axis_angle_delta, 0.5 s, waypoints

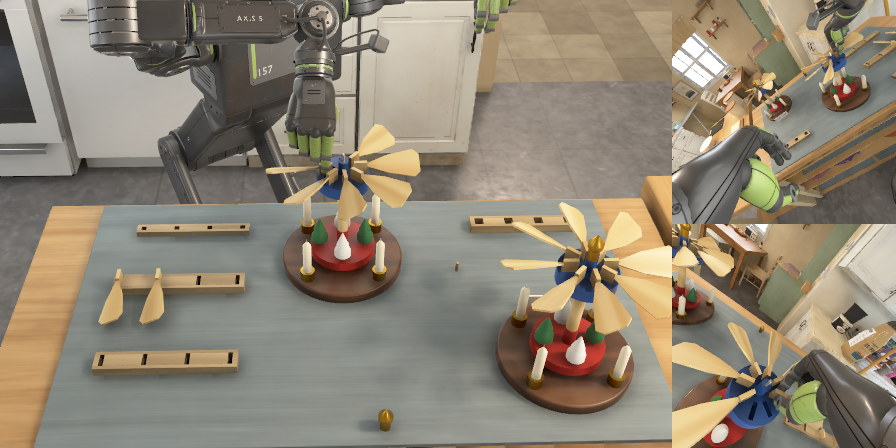R 474 -147 223, 9 -4 -100, 81 -57 9, 0, tips 16 40 124, 17 55 125, 7 45 62, -10 43 56, -22 42 51. L 360 269 310, 0 -1 -100, -87 49 0, 32, tips 15 -23 124, 24 -71 125, 6 -70 126, -10 -40 66, -21 -39 60. Base. Camera 1348 -704 1008, -63 42 -66, 55 83 0

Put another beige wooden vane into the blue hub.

right position: 1.0 -0.4 0.2; rotation: 0.00 0.00 1.00 22.7; thumb: 0.4 2.1 -0.9; index: 0.3 -2.2 -1.1; middle: 0.0 0.0 0.0; ring: 0.0 -0.1 0.1; little: 0.1 0.0 0.0
left position: 0.0 0.0 0.0; rotation: 0.67 -0.72 -0.19 0.1; gripper: 3.3; thumb: 0.0 0.0 0.0; index: 0.0 -0.1 0.0; middle: 0.0 -0.1 0.0; ring: 0.0 0.0 0.0; little: -0.1 0.0 0.0
base: 0.0 0.0 0.0
